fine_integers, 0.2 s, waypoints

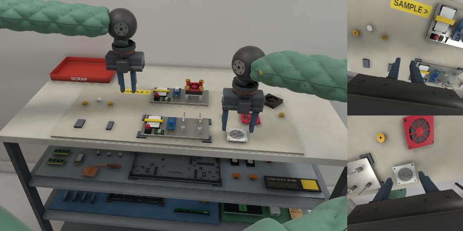R 700 -307 46, 0 0 -100, 15 -99 0, 70. L 745 55 103, 0 -1 -100, 14 -99 1, 26. Camera -11 -280 569, 79 19 -58, 24 -97 1
69976,-30683,4602,-31287,-2300,20,6984,74454,5473,10308,31272,2217,19,2618

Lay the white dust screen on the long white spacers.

69991,-30716,4572,-31282,-2199,48,6984,77046,15033,7880,31363,2231,18,2618
